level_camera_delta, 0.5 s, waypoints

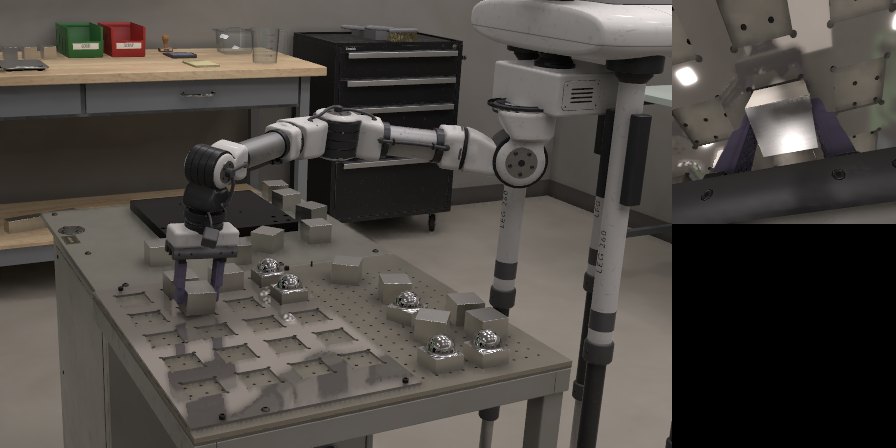R -212 584 1498, -10 99 2, -89 -8 -46, 51. Base. Camera 619, 1 29 96, 100 -4 0

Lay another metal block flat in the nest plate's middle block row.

R503509500496500489515 B500500500
